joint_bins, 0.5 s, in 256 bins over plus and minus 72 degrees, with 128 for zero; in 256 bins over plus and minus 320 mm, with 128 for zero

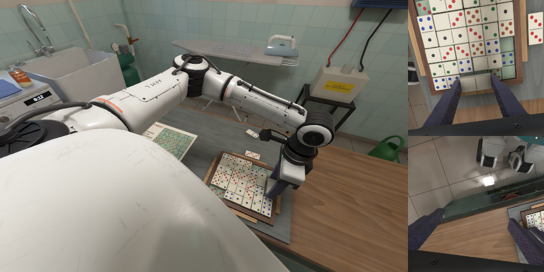R joints 117 52 -89 126 -63 97 -104, 322 -188 271, 0 0 -100, 0 100 0, 128. L joints 87 25 -98 98 86 -81 8, 443 79 61, 0 0 -100, 91 42 0, 58. Torso joints 362. Base. Head 49 46. Camera 123 60 532, 46 52 -72, 75 -66 0

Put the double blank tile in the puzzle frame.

128 128 128 128 128 128 128 255 125 129 127 127 126 131 126 108 128 128 128 128 128 128
